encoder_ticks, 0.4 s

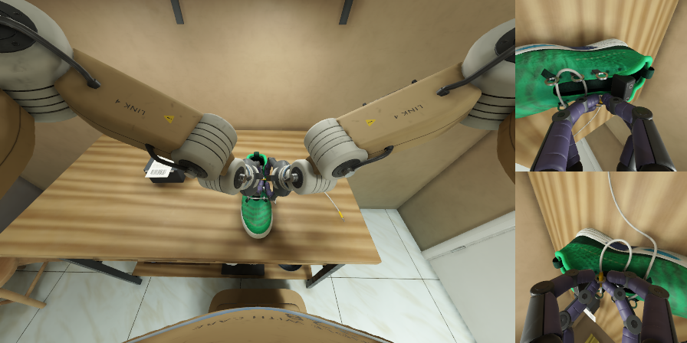R joints 111 6 -121 114 -45 -33 5, 449 -27 97, 58 32 -75, -79 -1 -61, 15, tips 0 -16 130, 0 16 130. L joints 114 -2 -118 110 -50 -28 16, 440 -10 109, 57 -30 -76, 81 4 58, 1, tips 0 8 145, 0 -10 146. Torso joints 454. Base. Head 0 48. Camera 105 0 521, 67 0 -75, 0 -100 0
3315,2121,671,3348,1538,1667,2100,15,0,-16,130,0,16,130,3347,2022,700,3299,1485,1726,2227,1,0,8,145,0,-10,146,454,0,0,2048,2047,2594

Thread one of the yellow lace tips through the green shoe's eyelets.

3323,2132,673,3366,1533,1666,2106,15,0,-17,130,0,16,130,3349,2039,700,3315,1489,1719,2225,0,0,-2,140,0,7,138,454,0,0,2048,2047,2592
